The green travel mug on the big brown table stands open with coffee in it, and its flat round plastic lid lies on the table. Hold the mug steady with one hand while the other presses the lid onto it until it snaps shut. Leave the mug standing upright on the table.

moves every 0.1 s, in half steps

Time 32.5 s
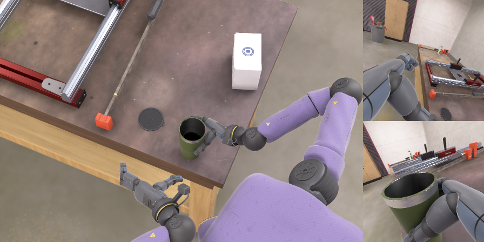C564 R505926442422556472464497593074t517491605i526581607m507581607e613876454 L477856387512554583599503483083t517531590i526387592m507387592e437852305

hold
hold
hold
R500498496t499514503i500486499m500492500 Lt500498502i500505504m500505504
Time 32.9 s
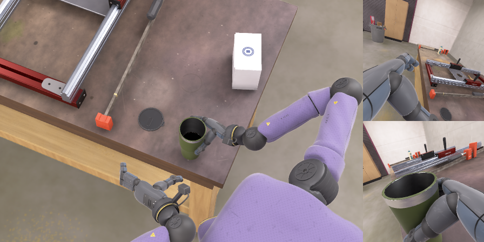C564 R505926442422556472464497593074t517491605i526581607m507581607e613876454 L477856387512554583599503483083t517530590i526387592m507387592e437852305

R500502498t500505501i500495500m500497500 Lt500496505
R502504498t500499500i500501500m500501500 Li500504504m500504504
R502504498t500498499i500503500m500503500 Li500504504m500504504
R502504498t499496499i500505500m500505500 Lt500499501
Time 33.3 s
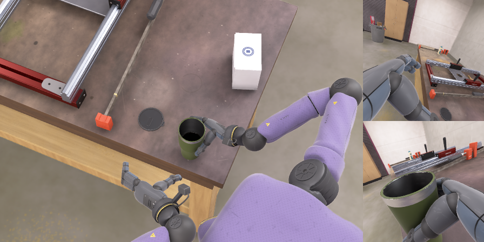C564 R505927442422556472464497593080t518488604i526583607m507583607e613876454 L477856387512554583599503483083t517526595i526393597m507393597e437852305

Rt499491495i500518495m500517495 Lt500499501
Rt499481487i500524489m500520491 Lt500500499i500502501m500502501
Rt500486490 Lt500496502i500505502m500503501
Rt499493494m500510493 Lt500499500i500501500m500501500
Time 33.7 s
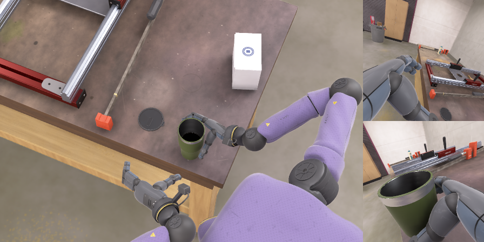C564 R505927442422556472465497593083t517474595i526605599m507605599e612876454 L477856387512554583599503483083t517524596i526397599m507397599e437852305

Rt500497498 Lt500497502i500503501m500501500
Lt500501500i500498499m500498499
hold
R502494496
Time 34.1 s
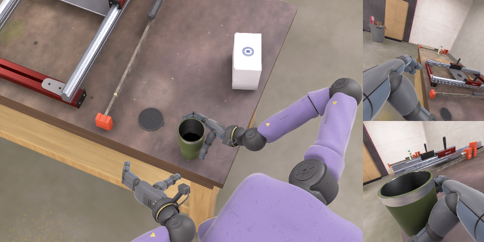C564 R505927442422556472464497593083t517473594i526608596m507608596e612876454 L477856387512554583599503483083t517524596i526395598m507395598e437852305

R504492498
R506490500
R516490502502502498500
R526490506502500496500
